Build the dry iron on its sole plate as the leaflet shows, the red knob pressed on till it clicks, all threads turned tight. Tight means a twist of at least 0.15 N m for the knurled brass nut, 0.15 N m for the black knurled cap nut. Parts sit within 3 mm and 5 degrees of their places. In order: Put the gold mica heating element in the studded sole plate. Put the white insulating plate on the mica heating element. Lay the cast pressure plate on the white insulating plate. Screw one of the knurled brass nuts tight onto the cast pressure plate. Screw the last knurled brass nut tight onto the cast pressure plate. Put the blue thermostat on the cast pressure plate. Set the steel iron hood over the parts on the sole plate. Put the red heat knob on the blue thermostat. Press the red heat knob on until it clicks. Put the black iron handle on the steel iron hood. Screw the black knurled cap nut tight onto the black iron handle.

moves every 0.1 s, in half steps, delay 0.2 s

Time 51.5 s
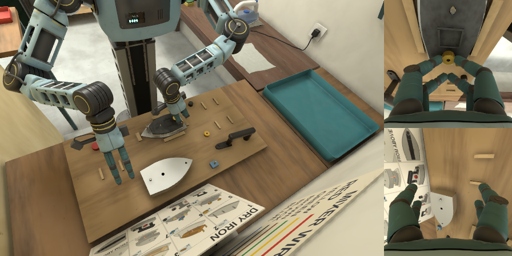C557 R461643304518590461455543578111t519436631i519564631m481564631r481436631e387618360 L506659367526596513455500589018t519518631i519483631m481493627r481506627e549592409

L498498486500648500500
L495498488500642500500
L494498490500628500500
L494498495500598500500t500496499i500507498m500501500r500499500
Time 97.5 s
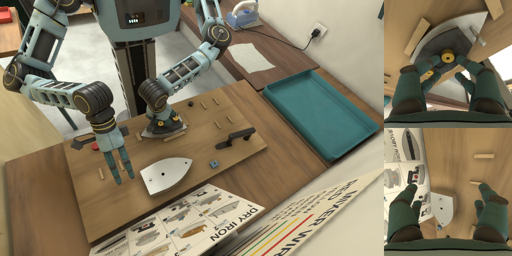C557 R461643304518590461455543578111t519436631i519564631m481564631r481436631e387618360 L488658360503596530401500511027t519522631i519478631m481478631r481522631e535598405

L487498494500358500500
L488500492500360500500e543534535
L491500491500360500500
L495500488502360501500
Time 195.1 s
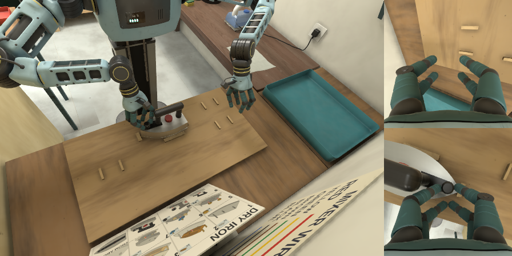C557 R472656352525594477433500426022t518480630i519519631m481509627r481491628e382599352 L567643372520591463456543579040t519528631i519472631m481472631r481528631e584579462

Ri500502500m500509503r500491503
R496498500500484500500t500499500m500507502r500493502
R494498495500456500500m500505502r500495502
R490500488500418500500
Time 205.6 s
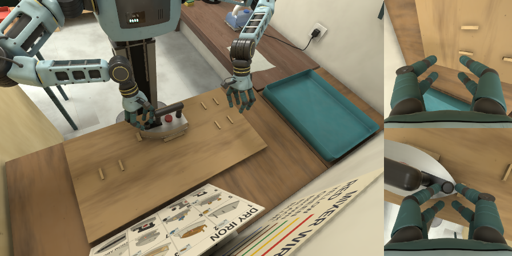C557 R471656352526594477434500425024t519480631i519520631m481516629r481484629e382598352 L567643372520591463456543579040t519528631i519472631m481472631r481528631e584579462

R489500481502388501500m500502501r500498501
R492498476500366500500
R498498472499356497500
R505498471499352497500
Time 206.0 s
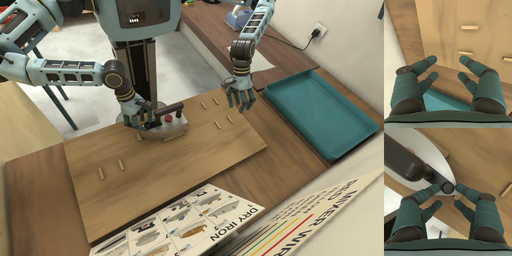C557 R471656351531594489466500406025t518479631i519521631m481520631r481480631e378594353 L567643372520590463456543579040t519528631i519472631m481472631r481528631e584579462

R513498473499352497500e555498470
R515498479501362498500t500504500i500495500m500495500r500505500
R516498486501378498500
R510498494501428498500t500504500r500505500
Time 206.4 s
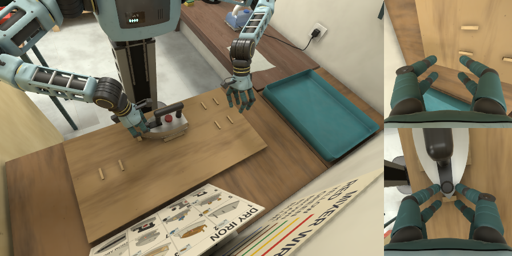C557 R471656346529594516547501412025t518479631i519521631m481521631r481479631e380592351 L566643372520590463456543579040t519528631i519472631m481472631r481528631e584579462

R499498502500496500500t500501500i500498499m500497499r500502499
R488498510500562500500t500505498i500493497m500492497r500507497
R482498518499608502500t500509496i500487494m500487494r500512494
R483498525498630499500i500487495m500488495r500512495
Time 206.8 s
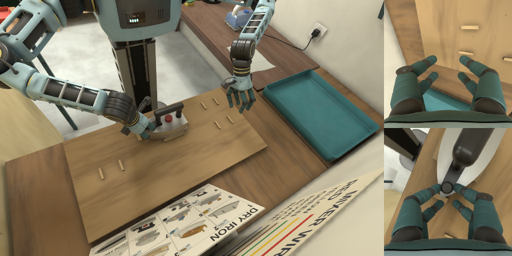C557 R473656345519594529583501445019t518481631i519517631m481516631r481484631e389593347 L567643372520591463456542579040t519528631i519472631m481472631r481528631e584579462

R488498528500638500500t500510496i500485494m500490496r500510496
R494498530501642498500t501510497m500495498
R500498531501642498500
R504496529501634498500e521518495
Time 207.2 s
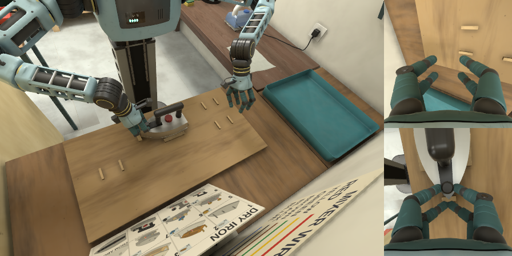C557 R471656347532594510530500405016t518483630i519516630m481506627r481493627e378592352 L566643372520590463456543579040t519528631i519472631m481472631r481528631e584579462

R510496525501622498500
R509496518500592500500t500504498i500492497m500498499r500502499
R508496511500556500500t499500500i500499500m500499500r500500499
R501498503500510500500t500498500i500502500m500502500r500498500
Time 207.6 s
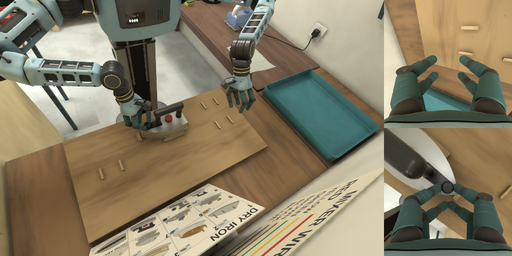C557 R471656352529594482448500415016t519483630i519516630m481506627r481494627e381596352 L566643372520591463456543579040t519528631i519472631m481472631r481528631e584580462

R496498496500462500500t500497500i500503500m500503500r500497500
R491500487500420500500
R490500479500386500500
R493500474501366498500t500501500
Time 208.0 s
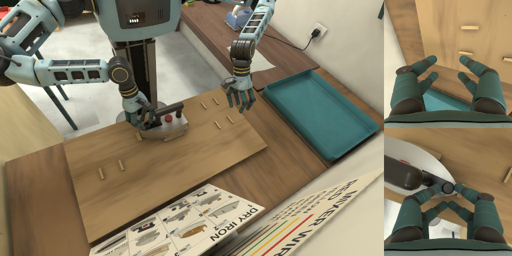C557 R471656352528594482445500417022t518481630i519519631m481508627r481491627e380595352 L567643372520590463456543579040t519528631i519472631m481472631r481528631e584580462

R498498472501358498500t500501500m500507502r500494502
R505498471499354497500t500500501i500501500m500509503r500492503
R511498474499352497500m500509503r500491503
R514498480501362498500t500504501i500496501m500502503r500498503
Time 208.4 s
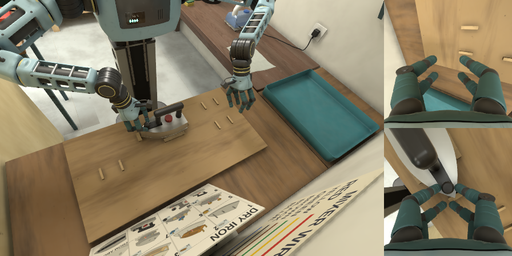C557 R470656349533594503507501400022t518481630i519519630m481510627r481489627e377592353 L566643372520590463456543579040t519528631i519472631m481472631r481528631e584580462

R516498486501378498500t500499500i500496501
R510496494501428498500t500499500m500498501
R499498502498496499500t500504499i500497499m500498499r500502499e504494497
R487498512498562499500t500510497i500491496m500491496r500509496
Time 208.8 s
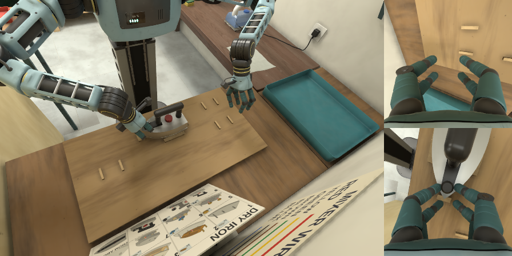C557 R472656345521594527576501436020t518481632i519518631m481517631r481483631e387593348 L567643372520591463456543579040t519528631i519472631m481472631r481528631e584580462

R482498518499608502500t500514496i500485494m500485494r500514494
R484498523500630500500t500512496i500485494
R488498528500638500500i500484493
R495498529501642498500i500486494m500496498
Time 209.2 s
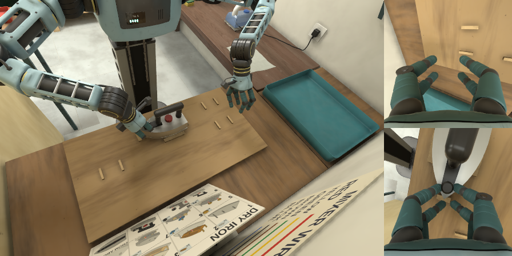C557 R472656346525594522565500424016t518483631i519516631m481509628r481491628e383592349 L567643372520590463456543579040t519528631i519472631m481472631r481528631e584579462

R500498531501642498500t500509497i500487495m500497499r500503499
R504498529501636498500i500488495m500498499r500502499
R508498524501622498500t500508498i500489496m500499500r500501500
R509498518501594498500t500504499i500494498e544524484
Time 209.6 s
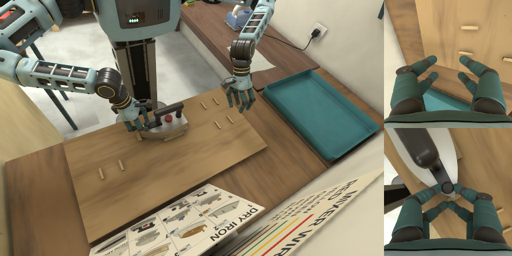C557 R470656350533594493480500402016t518484631i519516631m481506627r481493627e377593353 L566643372520591463456543579040t519528631i519472631m481472631r481528631e584579462

R506498510500556500500t500499500i500499500m500499500r500501500
Rt500497500i500502500m500502500r500498500
R499498502500508500500t500496500i500503500m500504500r500496500
hold
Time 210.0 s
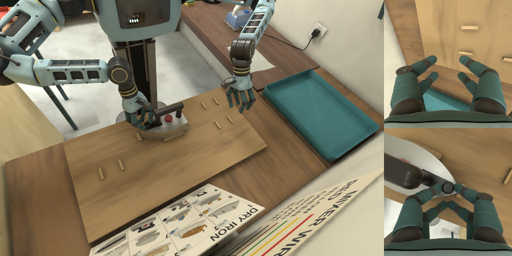C557 R471656352526594478436500423018t518483631i519517631m481507628r481493628e382596351 L567643372520591463456543579040t519528631i519472631m481472631r481528631e584580462

Rm500506501r500495501
Ri500501500m500508502r500493502
Ri500501500m500508502r500492502
R500500500500494500500m500507502r500493502
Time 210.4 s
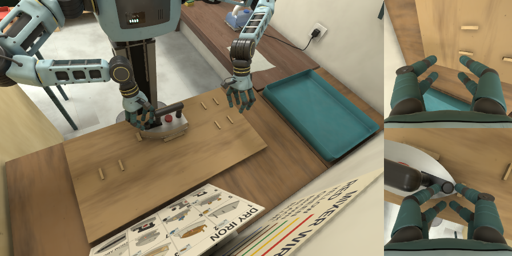C557 R472656352525594478433500425024t518480631i519520631m481512628r481488628e383596351 L567643372520590463456543579040t519528631i519472631m481472631r481528631e584580462

R496500496500470500500
R493498492498438499500m500503501r500497501
R490498484498402499500
R491498478498376499500
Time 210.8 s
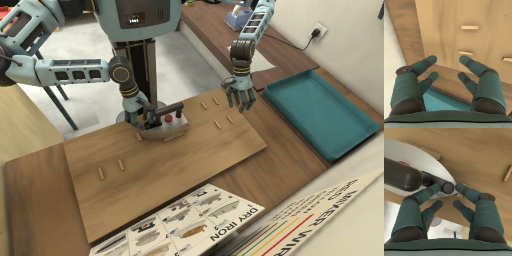C557 R472656352526594479437500423025t518479631i519521631m481519630r481481630e382596351 L567643372520590463456543579040t519528631i519472631m481472631r481528631e584580462

R494500472500360500500m500501500
R501500471501354498500
R509498473501352498500
R514498476501354498500t500505500i500495500m500496500r500504500
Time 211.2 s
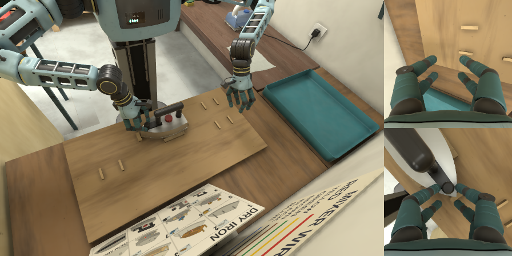C557 R470656349533594502506500400025t518479631i519521631m481520631r481480631e377591352 L566643372520590463456543579040t519528631i519472631m481472631r481528631e584580462

R516496481499368497500
R514498489501396498500t501500500m500496500
R505498498499462497500t500502499i500497499m500498499r500502499
R495498506500530500500t500506497i500492496m500493497r500507497e481494506
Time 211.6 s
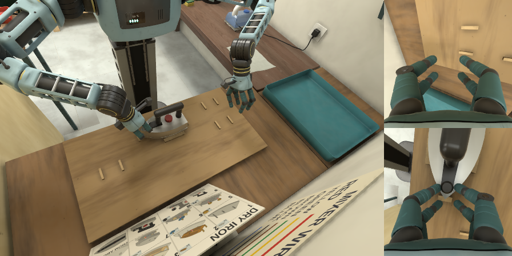C557 R472656345523594525571501430020t518481631i519518631m481518631r481482631e385592348 L566643372520590463456543579040t519528631i519472631m481472631r481528631e584580462

R484498514498590499500t500511496i500486494m500487495r500513495e442488522
R480498521500620500500t500511496m500488495r500512495e435484528
R485498526500636500500t500511497i500486495m500491497r500509497
R490498529500640500500i500485494
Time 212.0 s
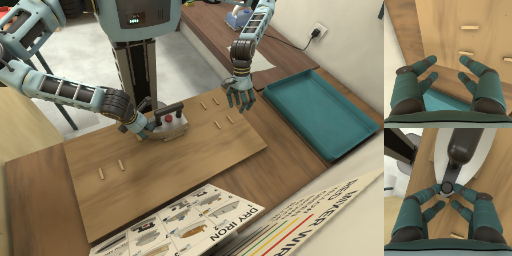C557 R472656346526594522565500424016t518483630i519515630m481509628r481491628e382591350 L567643372520591463456543579040t519528631i519472631m481472631r481528631e584579462

R496498530501642498500
R501498530501640498500
R507498526501628498500
R509498522501610498500t500507498i500489496m500497499r500503499
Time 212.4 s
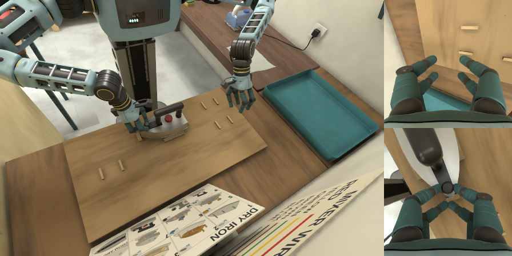C557 R470656349533594496490499401016t518483631i519515630m481507627r481494627e377592353 L566643372520590463456543579040t519528631i519472631m481472631r481528631e584579462

R508498515501574498500t500502500i500496499m500499500r500501500
R503498508501534498500t500499500i500501500m500501500r500499500
R498498499500484500500t500497500i500503500m500503500r500497500
R493498492500442500500t500496500m500504500r500496500
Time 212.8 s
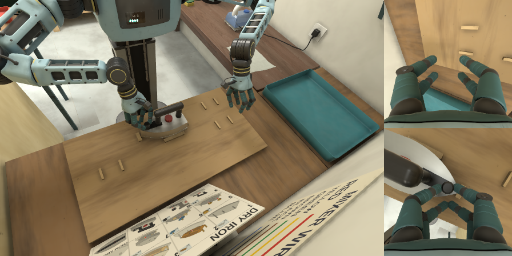C557 R471656352527594479439500421017t518483631i519516631m481507627r481493627e382596351 L567643372520591463456543579040t519528631i519472631m481472631r481528631e584579462

R491498482500402500500m500503500r500497500
R491500478500376500500t500499500
R496500473500360500500i500501500
R501498471499354497500
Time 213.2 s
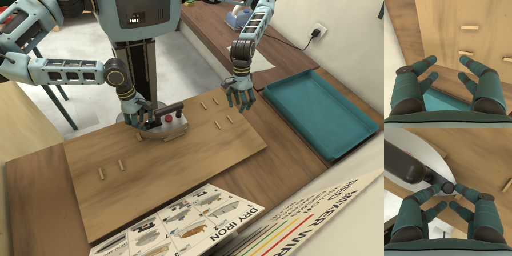C557 R471656351531594489467500406024t518479631i519519631m481510628r481490627e377592353 L567643372520590463456543579040t519528631i519472631m481472631r481528631e584579462

R510498471499352497500m500504501r500496501e541496476
R513498475501356498500t500505500i500496500m500505503r500495503e563498467
R515498483501370498500
R514498489501398498500t500501500i500498500m500503502r500497502
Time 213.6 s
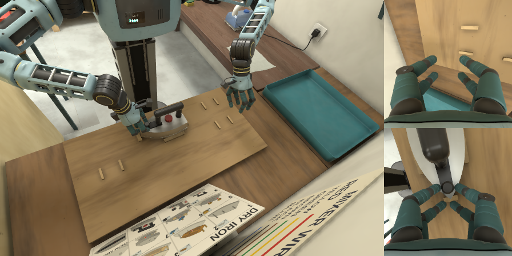C557 R471656347531594513538500407024t518479631i519520631m481511628r481489628e379591351 L566643372520590463456543579040t519528631i519472631m481472631r481528631e584579462

R505498498501462498500t500503498i500495498m500496499r500504499
R495498506498530499500t500507496i500489495m500489496r500510496
R484498514497588501500t500510496i500486494m500487495r500513495
R483498521498622499500i500488495
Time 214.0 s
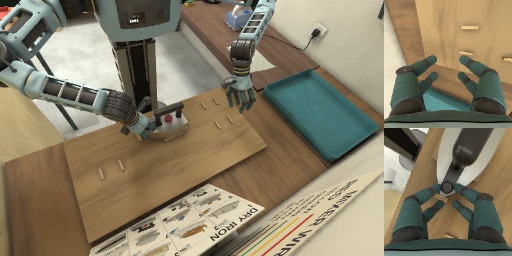C557 R473656345518594530584500446019t518481631i519517631m481515630r481485630e389591347 L567643372520591463456543579040t519528631i519472631m481472631r481528631e584580462

R485496526500636500500t501510497i500487495m500493497r500507497
R490496529501640498500i500486495
R496496530503640499500r500505498
R501498530501640498500
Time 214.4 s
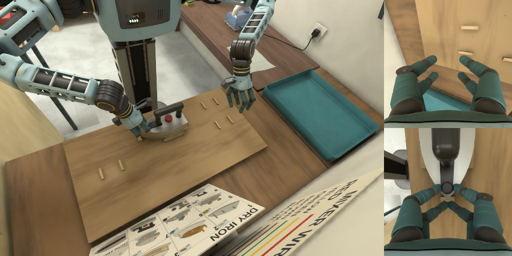C557 R471656347532594510530499405016t518483630i519515630m481506627r481494627e378590352 L566643372520590463456543579040t519528631i519472631m481472631r481528631e584580462

R507498526501628498500
R509496522501610498500t500507498i500489496m500496499r500504499e544526484
R508496515501574498500t500502500i500496499m500499500r500501500e537516485
R504496509501540498500t500499500i500501500m500501500r500499500
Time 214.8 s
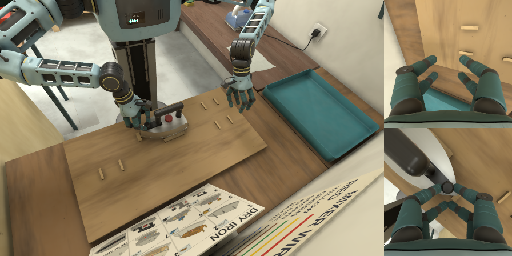C557 R471656351531594487462499407016t519483630i519516630m481506627r481494627e378593352 L566643372520591463456543579040t519528631i519472631m481472631r481528631e584580462

Rt500497500i500503500m500503500r500497500
R499498502500504500500
Rt500498500
Rt500501500
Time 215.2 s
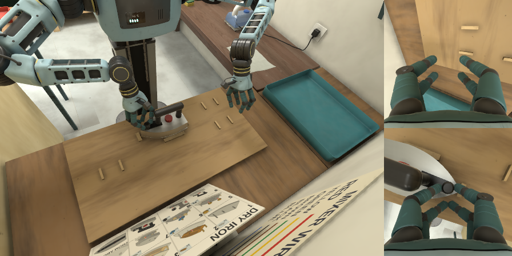C557 R472656352526594478434500425020t519482630i519518631m481508628r481492628e383595350 L567643372520591463456543579040t519528631i519472631m481472631r481528631e584579462

Rt500501500m500506501r500494501
R499500502t500499500i500501500m500509502r500491502
R496500498500484500500m500509503r500491503
R494500495498456499500i500502500m500507502r500493502
R491500487498420499500r500496502
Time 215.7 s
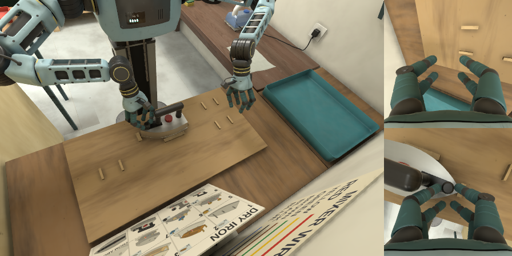C557 R472656352526594478434500425022t519481630i519519631m481513628r481487628e383595350 L567643372520591463456543579040t519528631i519472631m481472631r481528631e584579462

R489500481500388500500m500503501
R492500476500368500500r500498501
R498498472500358500500
R505498471499354497500
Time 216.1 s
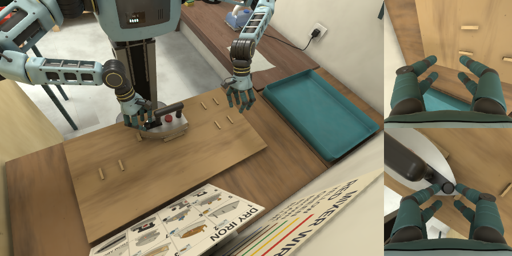C557 R471656351531594488466500406025t519479631i519521631m481520630r481480631e378592352 L567643372520590463456543579040t519528631i519472631m481472631r481528631e584579462

R511498474499352497500
R515498479501362498500t500504501i500496501m500495500r500505500
R516498486501378498500
R512498495501428498500t500504500i500496500
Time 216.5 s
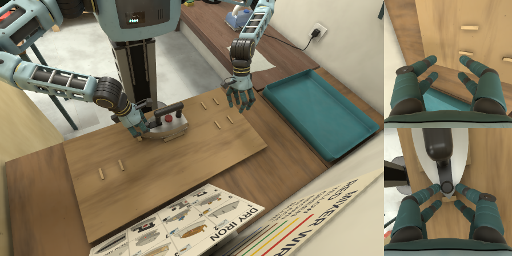C557 R471656346528594519556500417025t519479631i519521631m481521631r481479631e383591349 L566643372520590463456543579040t519528631i519472631m481472631r481528631e584579462

R499498502498496499500t500502499i500498499m500498499r500503499
R488498510497562501500t500505497i500493497m500494497r500507497e462486513
R482498518499608502500t500509496i500488495m500488495r500512495
R484498523500630500500t500510496i500486494m500487494r500513494
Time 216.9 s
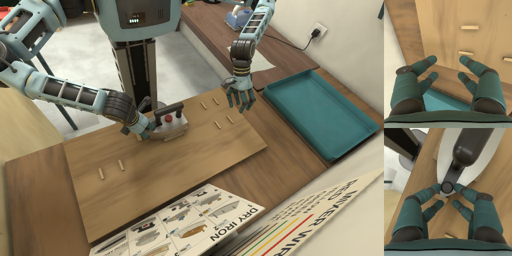C557 R473656345519594529583500444019t519481631i519517631m481516631r481484631e388592347 L567643372520591463456543579040t519528631i519472631m481472631r481528631e584579462

R488498528501638498500t500510497i500486494m500490496r500510496
R494498530501640498500t500510497i500486495
R500498531501640498500
R504498529501634498500
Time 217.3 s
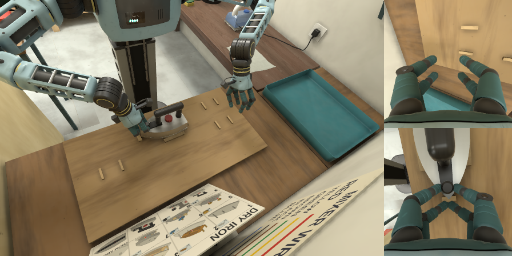C557 R470656348532594506520499402016t518483630i519516630m481506627r481494627e377590352 L566643372520590463456543579040t519528631i519472631m481472631r481528631e584579462

R508498524501622498500
R509498518499594497500t500504499i500492497m500497499r500503499
R506498510499556497500t500499500i500500499m500500499r500500499
R501498503500510500500t500498500i500502500m500502500r500498500
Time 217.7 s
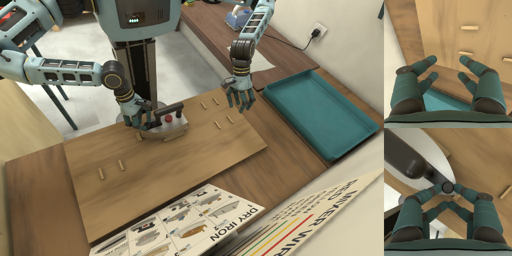C557 R471656351530594484454499411016t518484630i519516630m481506627r481494627e379593351 L566643372520591463456543579040t519528631i519472631m481472631r481528631e584579462

R494498495500462500500t500497500i500503500m500503500r500497500
R491498487500420500500
R490500479500386500500t500499500m500502500r500498500
R493500474500368500500t500499500m500507502r500492502
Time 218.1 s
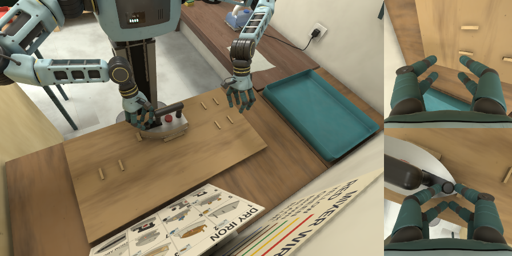C557 R471656352527594479440499420021t518482630i519519631m481508627r481492627e382595351 L567643372520591463456543579040t519528631i519472631m481472631r481528631e584579462

R498498472500358500500m500509503r500491503
R504498473501354498500i500501500m500509503r500491503
R511498474501352498500r500494502e555494470
R515498479501362498500t500504501i500496501m500499502r500501502e568500467
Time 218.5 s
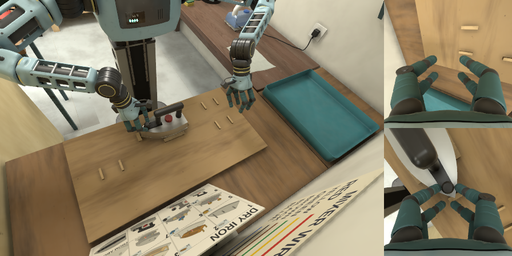C557 R470656348533594505517500401024t518480631i519520631m481515629r481485629e378590351 L566643372520590463456543579040t519528631i519472631m481472631r481528631e584579462

R516496486501380498500m500498501r500503501
R510496494501428498500t500499500i500496500m500497500
R499498502498496499500t500502499i500498499r500503499
R488500510498562499500t500506497i500492496m500493497r500508496
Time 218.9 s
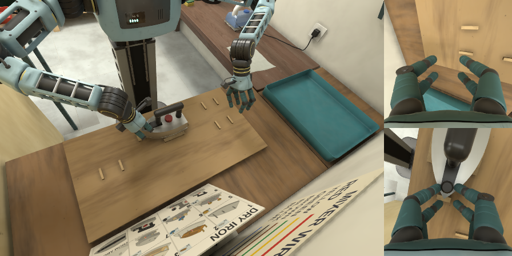C557 R472656345522594526576501435020t518482632i519518631m481517631r481483631e387590347 L567643372520590463456543579040t519528631i519472631m481472631r481528631e584579462

R482500518498608499500t500511496i500487494m500487495r500513494
R483498525500630500500i500487495m500487495r500512495
R488498528500638500500t500511497i500486495r500509497
R494498530501640498500r500505498
